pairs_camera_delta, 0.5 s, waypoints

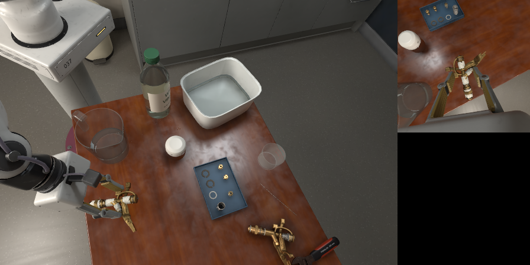R -207 166 570, 35 48 80, 8 84 -54, 53. Camera 1440, 8 -46 -89

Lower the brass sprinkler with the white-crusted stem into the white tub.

position x=+134 y=-120 z=+18 rotation rx=+5.8 ry=-10.6 rz=-18.0 grip=-10
